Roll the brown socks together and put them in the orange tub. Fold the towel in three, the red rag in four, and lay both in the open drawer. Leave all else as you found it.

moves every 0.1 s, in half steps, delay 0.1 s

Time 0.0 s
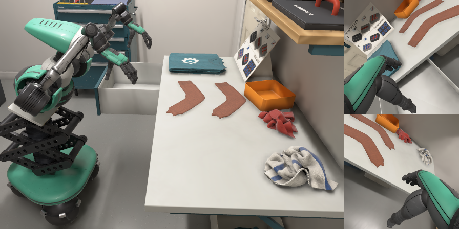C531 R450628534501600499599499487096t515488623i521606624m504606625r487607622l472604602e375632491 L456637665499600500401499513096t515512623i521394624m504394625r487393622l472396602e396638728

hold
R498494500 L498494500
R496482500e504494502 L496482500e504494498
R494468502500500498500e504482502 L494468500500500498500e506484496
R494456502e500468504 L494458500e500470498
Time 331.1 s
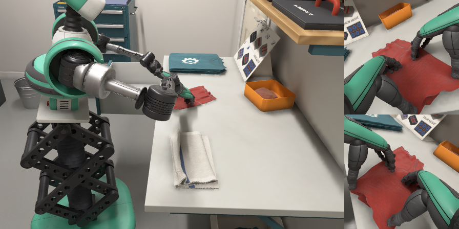C531 R512677570487596525576494564096t515486622i521600625m504599625r487611619l472599605e492615459 L503677591510596474402506483096t516520620i521401626m504400626r488401622l473403606e405629650

R504502501498500501500i500498501m500501500r500494501 Lt500488505r499499500
Rt500515504i500493501m500496500r500491501l500496502 L501502502499500502500t501486506
R504502499t500522505i499488502m500493501r500490501l501495503 L501502504i500501500m500501500r499501500l500498499
Rt500529504i499485501m500489500 L503502505t501481505i500508502m500505500r499505500l500501501
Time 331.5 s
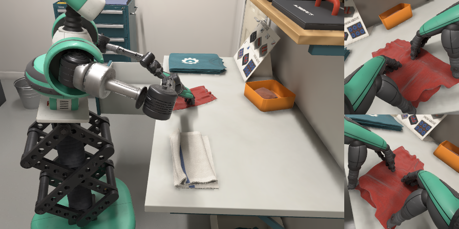C531 R513677571486596524576494565096t516488623i521598626m504601625r487603621l472600605e492615459 L503678591511596473402506483096t514515622i521399626m504398625r488398621l472401605e405629650

R504504499t499518503i500491500m500493500r500491500l501495502 L503504505501498502500t501469504i500515502m500510500r500506500l500502501
Rt499506501i500498500r500493500l500496502 L503504503t501468504i500516502m500510500r500506500l500503501
R506506502t498497499i500502499r500493500l500496502 L503506503499500502500t500480502i500508500m500506500r500505500l500503501
R506506502499500502500t498494498i500503499 L505508503t499492501i500500499r500505500l500504502
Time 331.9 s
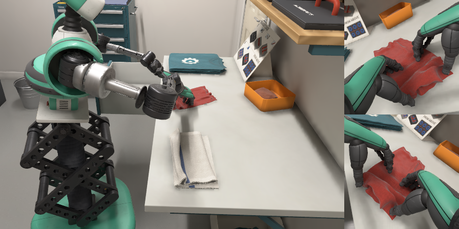C531 R513676570486596524576495565064t517509628i521585627m504591625r488592621l473592608e492615459 L503677591509596474402505483072t517497627i521413628m504407625r488403621l473403606e405629650

Rt498492498i500503499 L507510506500500500500t498501499i500495498m500499500r500505500
R504506499r500496500l500499500 Lt498504499i500495499l500503501
R504502499i500501500m500499500r499496500l499499500 L503504505t497505499i500495499r500503500l500502501
R502482499t499497499 L501486502t497504499l500502501
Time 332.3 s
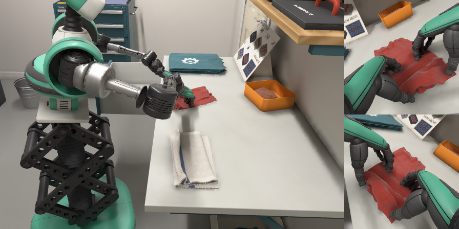C531 R514676571485596524576495565072t516503626i521589626m504591625r488589621l473588609e492615460 L504677592508596473401504483069t518494627i521412627m504408625r488408621l473407608e406629650

R502460501 L499462502t497505498
R502444501t499498499e505468497 L499442502t499504499i500499500
R503442497496498499500t500495500i500510500m499509500r500512500l499514495 L500440506502502501500t499509498i500490499m500491500r500488500l500491496
R510438492493494496500t500493500i500512500m499511500l500513495 L503438513507506504500t500508499l500491496
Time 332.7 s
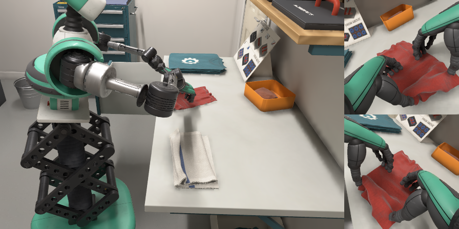C531 R514670571485596524576496564076t515499625i521589626m505590625r487586621l473584611e493611459 L505671592508596473402504483077t515500625i521408626m504407625r488410621l473409609e406627651

R520436489487488494500r500512500 L504436524513512506500l500492496
R529434485485484494500m500504500r500507500l500507497 L506434531515516506500i500498500l499495498
R526438486485484494500l499507497 L504438530514516508500
R515460490491490495500l498507497 L503460519509510505500
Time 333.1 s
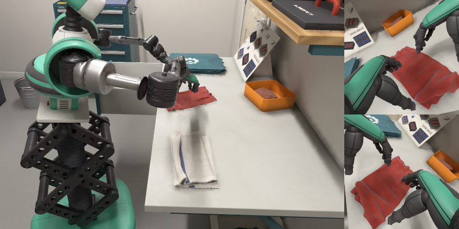C531 R517659569487598517573498569093t515493625i521601626m504601625r487599621l474593607e494603459 L505660596505598479401502489094t515508624i521399625m504399625r488399621l473403606e408621652

L500484506
hold
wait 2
R500500500
R502500501
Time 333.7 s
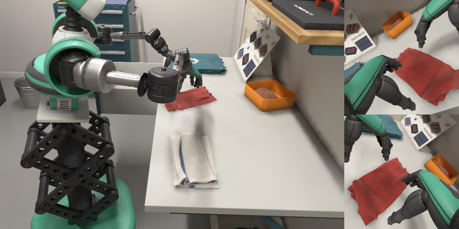C531 R520652567489599511568500573094t515493624i521601626m504601626r487601622l472601604e494600459 L505653599501599484400500495094t515508624i521398625m504399625r488398621l472400605e410619653

hold
hold
hold
R514508510t500505500i500497500m500495500r500494500l501496502 L519508505502502501500t500494500i500506500m500506500r500506500l500505502
R528516520500502500500t500511500i500492500m500489500r500489500l501491504e506500524 L540514513t500488500i500511500m500511500r500512500l500510504
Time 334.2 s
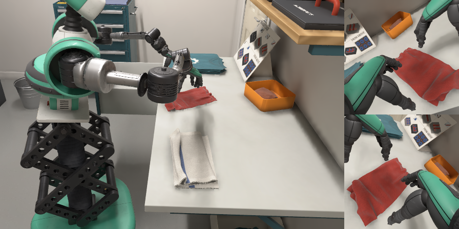C531 R520652567489599511568500573094t515493624i521601626m504601626r487601622l472601604e494600459 L505653599501599484400500495094t515508624i521398625m504399625r488398621l472400605e410619653

R536520526500504500500t500511500i500490500m500489500r500488500l501490504 L551520518501504498500t500488500i500511500m500512500r500513500l500511504
R538518527t500510500i500491500m500489500r500488500l500490503 L551520518501504498500t500489500i500510500m500512500r500513500l500511501
R537518524500504500500t500511500i500491500m500488500r500488500l500490502 L549518517501504498500t500488500i500511500m500512500r500513500l500509500
R535518524t500511500i500491500m500488500r500488500 L550516515501504498500t500488500i500511500m500512500r500511500e530504487
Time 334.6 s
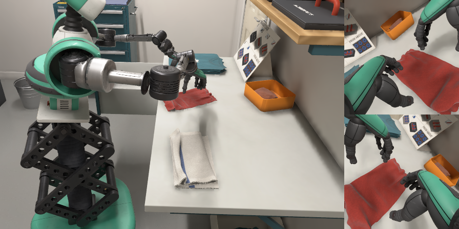C531 R526655571489599511570500572073t516503625i521592626m504591626r487590622l473592608e495601465 L513656602501599485400501497071t515496624i521410626m504410625r488411621l473414610e416622650

R535518524502504501500t500510500i500491500m500495500r500495500l500495500 L549518517501504498500i500509500m500505500r500505500l500501499
R535518524t500502500i500491500m500495500r500496500l500496500 L549518517502504499500t500497500m500504500r500503500l500501500
R535518526501504498500t500502500i501496500l500496500 L549518517501504498500t500502500i500501500m499501500
R535520526501504498500t500502499i500499499m500498499 L549518517501504496500t500493499i500504499m500504499
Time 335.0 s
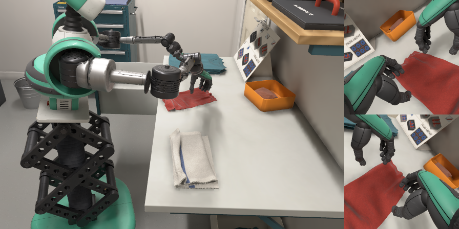C531 R534659576488599512571500570050t515515625i520581626m504579626r487579622l473583609e496603473 L524660606501599485400501500047t515484624i521422626m505421625r488422621l473420609e422624647

R536518526t500515498i500493499m500495499 L549518517501504496500t500499500i500501500m500501500
R537518524502504501500t499500500i500498500m500499500 L547518517502504499500t500494499i500504499m500502499
R537518524t500508499i500494499m500497500 L548518515502504499500t500502500i500499500m500499500
R533518523501504498500t500494500i500502500m500502500 L546516514
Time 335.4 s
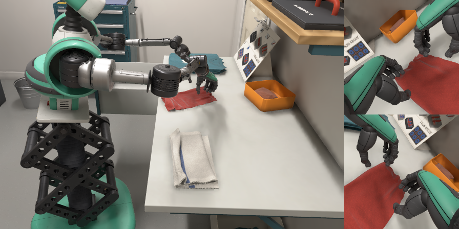C531 R542663582489599512573500569036t515523624i521574625m504574625r487577622l473579610e496606481 L535664610502599486400502504042t515481624i521425625m504424625r488423621l473421610e429625642

R521510516t500496500i500502500 L530510510501502498500m500499501
Rm500502500
R501498498
hold
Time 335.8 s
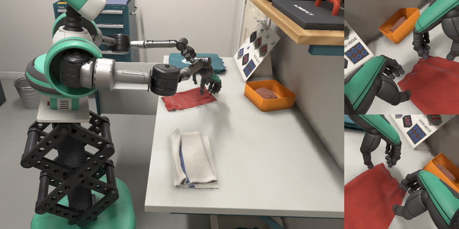C531 R547666585489599512574500567043t515518624i521576625m504576625r487577622l473579610e495608487 L542667612502599486400503506044t515483624i521424625m504423625r488423621l473421610e434626639

hold
hold
R497522497e501504498 L494520500
R492542492e499512496 L487540501
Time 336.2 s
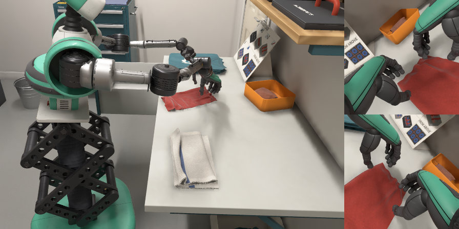C531 R547666585490599512574499567044t515517624i521576625m504576625r487577622l473579610e495608487 L542667612502599486400503506044t515483624i521424625m504423626r488423621l473421610e434626639

R492550492e497520495 L487548503
R495540495e496518499 L491538502
R497534497e497516503 L494534500
R498526499 L498526499
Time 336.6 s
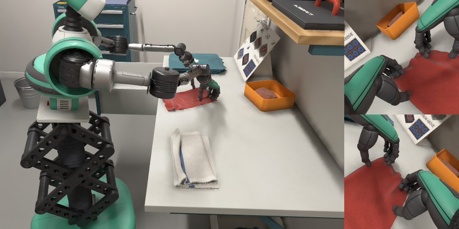C531 R545675584490599512574499567044t515517624i521576625m504576625r487577622l473579610e494611486 L540675612502599486400503506044t515483624i521424625m504423626r488423621l473422610e432629639

R500516500 L500516500
R499514498499500502500
Rm500501502
hold
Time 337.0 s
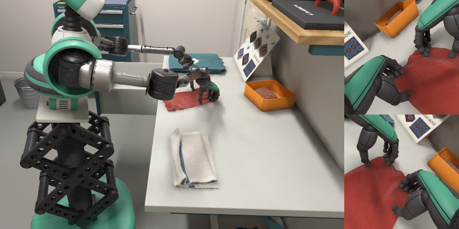C531 R545677584491599513574498567044t515517624i521576625m504575624r487577621l473579610e494613487 L540677612503599486400504506044t515483624i521424625m504424625r488423621l473422610e432630639

Rt500503501i500497500m500500502r500497500l500499500 Lt500497500i500502500m500503500r499502500l500501500
Rt500505500i500495500m500497501r500495500l500497500 Lt500495500i500504500m500505500r500505500l500503500
Ri500495500m500496501l500496500 Li500504500
Rt500505500i500495500r500495500 Li500504500m500505500r500505500l500503500
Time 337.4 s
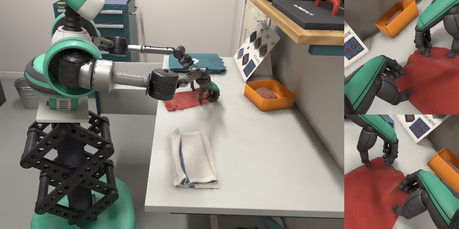C531 R546676584491599514574498567039t515519625i521572625m504574625r487573621l473578610e494613487 L540677612503599486400504506039t515481624i521427625m504427625r488426621l473423610e432630639

Rt500504500i500495500m500496501r500495500l500496500 Lt500496500i500504500m500504500r500504500l500503500
Rt500504500i500495500m500497501r500495500l500496500 Li500504500m500504500r500504500l500503500
Rt500505500i500495500m500497501r500495500l500496500 Li500504500m500504500r500504500l500504500
Ri500495500m500497501r500495500l500496500 Lt499496500i500504500m500504500r500504500l500504500
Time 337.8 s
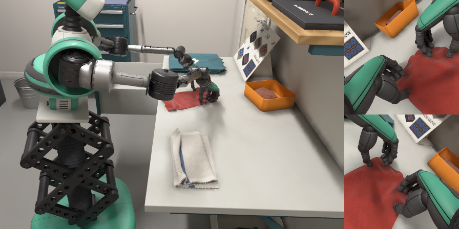C531 R546676584490599513574498567030t516523624i521567625m504569624r487567621l473573610e494613487 L540677612503599486400504506031t516478624i521431625m504431625r488432621l473427610e432630639

Rt499505500i500495500m499497501r500495500l500495500 Li500504500r500504500l500504500
Rt499505500i500494500m499497501r500495500l500495500 Lt499496500i500504500m500503501r500504500l500505500
Rt499505500i500494500m500497501r500495500l500495500 Lt500496500i500504500m500503501r500504500l500505500
Rt500506500i500494500m500497501r500495500l500494500 Lt500496500i500505500m500504501r500504500l500505500
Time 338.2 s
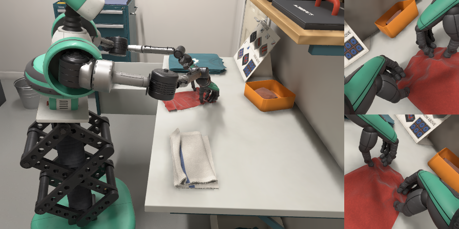C531 R545676584490599513574498567021t515527625i521561626m504565624r487561621l472567610e494613487 L539677612503599486400504506024t515475624i521436625m504435625r488437621l473432610e432630639

Rt500506500i500494500m500497501r500495500l500494500 Lt500496500i500505500m500504500r500504500l500506500
Rt499506500i500493500m500497501r500495500l500494500 Lt500496500i500505500m500504500r500504500l500506500
Rt499506499i500493499m500497501r500495500l500494500 Lt500496500i500505500m500504500r500504500l500506500
Rt499507500i500492499m500497501r500495500l500494500 Lt500495500i500505500m500504501r500504500l500506500
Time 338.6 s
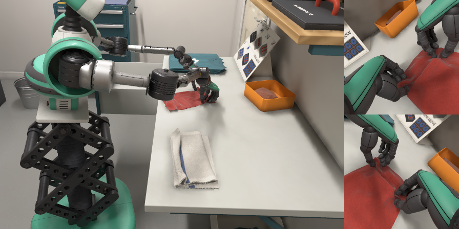C531 R545676584490599513574498567010t516532625i521554626m504561624r487555622l472560610e494613487 L540677612503599486400504506015t516471624i521441626m504440625r488441621l473439610e432630639

Rt499507499i500494498m500497501r500495500l500494500 Lt499495500i500506500m500504501r500504500l500506500
Rm500497501r500495500l500494500 Lt499495500i500506500m499504501r500504500l500506500
Rt499502499m500496501r500495500l500494500 Lt499495500i500507499m499504500r500504500l500506499
Ri500499500m500496501 L498512501t500494500i500507499m500504501r500504500l500505499
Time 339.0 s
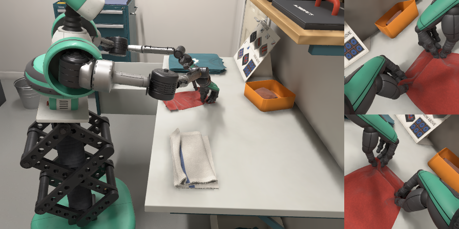C531 R545676584490599513574498567003t516535625i521549625m504557625r487550622l472553610e494613487 L540677612503599486400504506005t515466625i521446626m504445625r488446621l472447610e432630639

R499514498m500496501 Lt500494499i500506498m500505500r500504500
Rt500504499i500498500m500501501 Lt500493499m500502500r500504500
Rt501520494i499489496m500499499 Lt500489497i499505498m500502499r500504500
Rt504535484i497481491m500495497 Lt502473489i498513495m501506497
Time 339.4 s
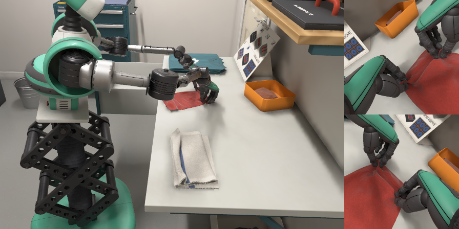C531 R545676584490599513574498567002t515534625i521549625m505553625r487547622l472549610e494613487 L540677612504599486400504506000t515465625i521450625m504449625r488451621l472451609e432630639

Rt506544474i496475486m500491495 Lt505459478i497521490m501510495
Rt506542475 Lt506456474i498525487m501511494
Rm500492496 Lt506456474i498525487
Lm500511494
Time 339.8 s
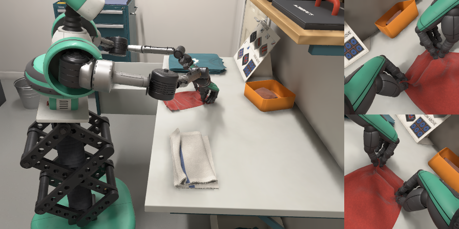C531 R545677584490599513574499567000t515540624i522550626m504551623r488546621l472549610e494613487 L540677612503599486400504506000t516463625i521450626m505449624r488453621l472451609e432630639

hold
Rm502494497 Lt506456474
R501508498 L499508504
R499494498 L497494503
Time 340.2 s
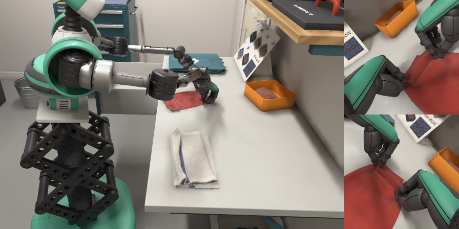C531 R545677584490599513574499567000t515540624i522550626m504549623r488546621l472549610e494613487 L540677612503599486400504506000t515462625i521450626m502451624r488454621l472451609e432630639

R499478498 L498478501
R497464497 L496462499
R493454496 L493454496i497526486
R487452494 L489452495
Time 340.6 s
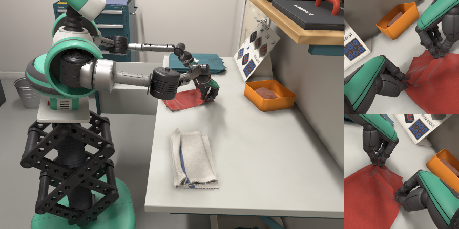C531 R545672583489599513574499567000t515540624i522550626m505550623r487547622l472549610e495611485 L539672612502599486400503506000t515462625i521449626m502451624r488454621l472451609e431629640

R488452493 L488452493
R488452493e505470483 L486452492
R487454494 L488454493
R491470495 L491468495
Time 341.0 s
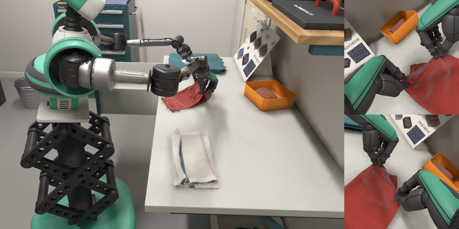C531 R542662582490599513574499567000t515540624i522550626m505550623r487547622l472549610e496606481 L536662610503599486400503506000t515462625i521449626m502451624r488454621l472451609e430626642

R494490498
hold
hold
hold
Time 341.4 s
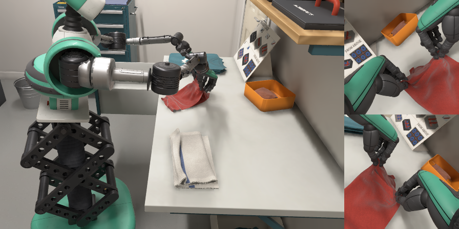C531 R541660582489599513574499567000t515540624i522550626m505550623r487547622l472549610e496604480 L535660610502599486400503506000t515462625i521449626m502451624r488454621l472451609e430624643

hold
R494506509498500499500 L498518514493500496500
R491512518494500498500 L497538526486500492500
R488516522495500497500 L496546532484500492500
R489514520495500497500 L495540528485500494500e477510508
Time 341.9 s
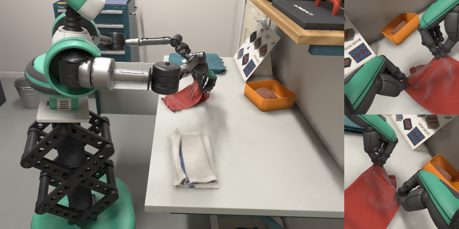C531 R540661583490599511574500567000t515540624i522550626m505550623r487547622l472549610e496604482 L535663612505598482400506505000t515462625i521449626m502451624r488454621l472451609e427626643

R490512514497500497500 L496534522489500495500t506455473i496527486m503511495
R493510511497500497500 L497532518491500495500
R493510511496500499500 L498528516491500495500
R491510512496500499500 L498526516493498496500t506454473
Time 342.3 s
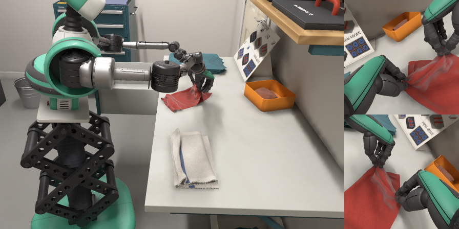C531 R539663586492599508574500567000t515540624i522550626m505550623r487547622l472549610e495605486 L535671617509596473401510505000t516462625i522450626m504451624r488453621l472451609e423628644

L497518512m501511494
L497508505498500499500
Lm501512494
L501498498t506454473
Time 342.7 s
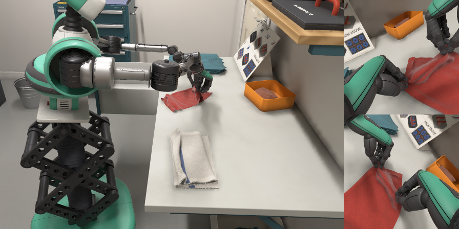C531 R538665588492599506574501567000t515540624i522550626m505550623r487547622l472549610e495605488 L535674619511595469401512504000t516462625i522450626m504451625r488453621l472451609e422630644

R500500500
Lm501512493
hold
R503502503503500495500 L500500500499500498500
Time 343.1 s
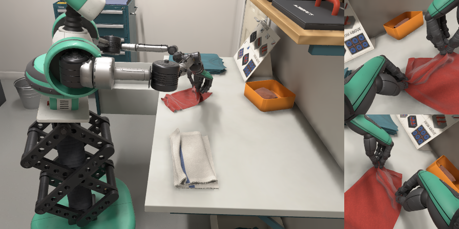C531 R538665588492599507574501567000t515540624i522550626m505550623r487547622l472549610e495605488 L535674619510595469401512504000t516462625i522449626m504451625r488453621l472451609e422630644

R511508507512500485500 L500498500493500496500
R516514510519498476500 L498500501489500495500
R516516510522498473500 L498500501487500494500
R512520509516498479500e499518489 L498500501489500495500
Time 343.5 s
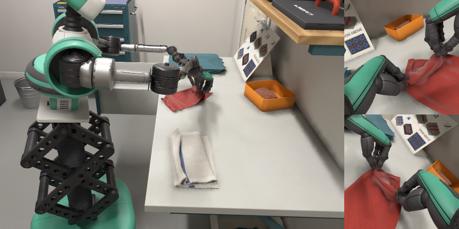C531 R540666590502599514573490567000t515540624i522550626m505550623r487547622l472549610e495607486 L535674619513593465401515504000t516462625i522449626m504451625r488453621l472451609e421631644

R506524508504498493500 L499498502
R504530507491498504500
R502532507485500509500
R501526504488500507500
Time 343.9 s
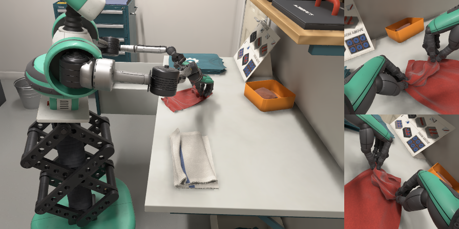C531 R542672592508598516571483568000t515540624i522550626m505550623r487547622l472549610e495609487 L535674619515591461402517503000t516462625i522449626m504451625r488453621l472451609e420632644

hold
hold
hold
hold
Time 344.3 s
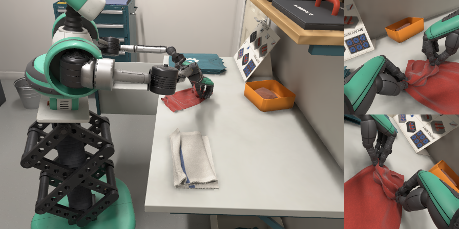C531 R542675592505599512572488569000t515540624i522550626m505550623r487547622l472549610e494610491 L535674619515591461402517503000t516462625i522449626m504451625r488453621l472451609e420632644

hold
R502502501497500503500t506539477i496474486r500501500
R502504501493500504500t503526487i498485493m499501499r499508501l498506501
R501504502490500506500t500498499i499508500m499515502r499516501l498517501
R501504502490498506500t500477501i500521500m499520502r498530502l499524500
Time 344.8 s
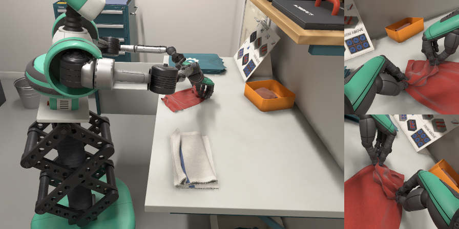C531 R543675592504599510572491569000t515541624i521551626m505550623r487548622l472550610e494610492 L535674619515591461402517503000t516462625i522449626m504451625r488453621l472451609e420632644

R501504502492498506500t503473501i503525499m500525502r500523500l502523499
Rt501476501i502522499m501519501r502513499
R499502502498500501500t500490500i501510500m500509501r502505498l502508499
Rt500498500
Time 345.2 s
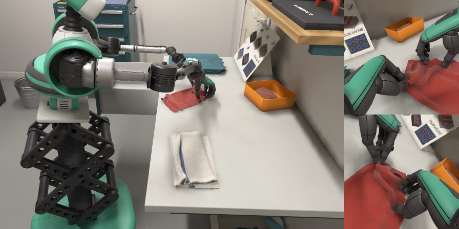C531 R543676592500600504572497570043t515518624i521575625m504576625r486576623l472576610e493610496 L535674619515591461402517503000t516462625i522449626m504451625r488453621l472451609e420632644

R501500502498500501500m500499500
Rt500501500m500499500 L500500500
R501500502498500499500
R502500501498500499500
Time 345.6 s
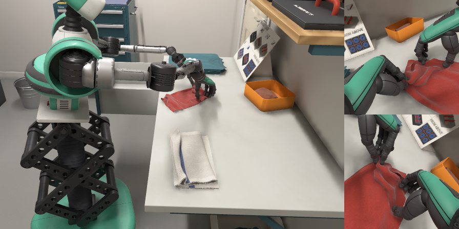C531 R543676592499600503572498570047t515516624i521577626m504578625r488578621l473580609e493610497 L535674619515591461402517503000t516461625i522449626m504451625r488453621l472451609e420632644

R501496502
R501490502
R501482504
R499472504
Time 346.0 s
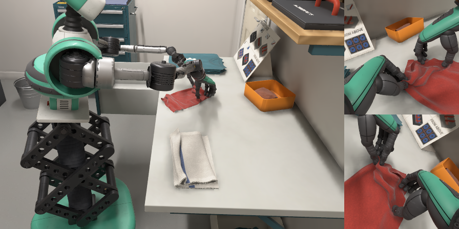C531 R543675593499600502572499570046t515516624i521578626m504577625r488578621l473580609e492609498 L535674619515591461402517503000t516461625i522449626m504451625r488453621l472451609e420632644

R495462509
R494458515e501474511
R494470513
R497488505498500499500
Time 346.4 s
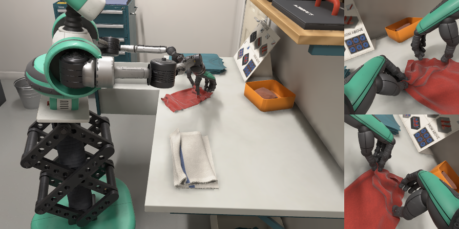C531 R543668595499600502572499570046t515516624i521578626m504577625r488578621l473580609e493606499 L535674619515591461402517503000t516461625i522449626m504451625r488453621l472451609e420632644

hold
hold
R496526499500502500500t500497500i500502500m500503500r500503500l500503500
R490550499498504499500t500496500i500504500m500504500r500504500l500504500
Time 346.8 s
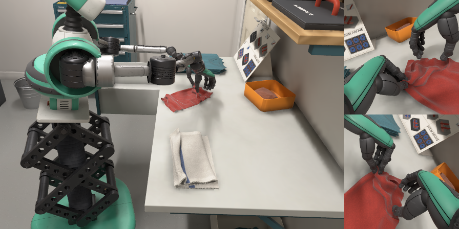C531 R542667595500600501572499570046t515516624i521578626m504577625r488578621l473580609e493605500 L535674619515591461402517503000t516461625i522449626m504451625r488453621l472451609e420632644

R489556501
R496542501
R500522500
hold
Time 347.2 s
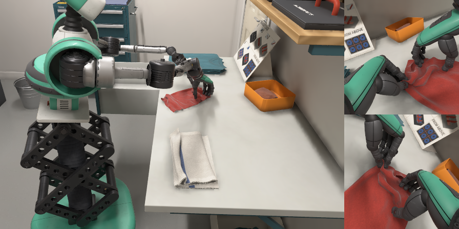C531 R541676596500600501573499568053t515513624i521581626m504580625r488582621l473583609e491609501 L535674619515591461402517503000t516461625i522449626m504451625r488453621l472451609e420632644

R499510498m500502501
hold
hold
Rt500504500i500497500m500499501r500497500l500498500
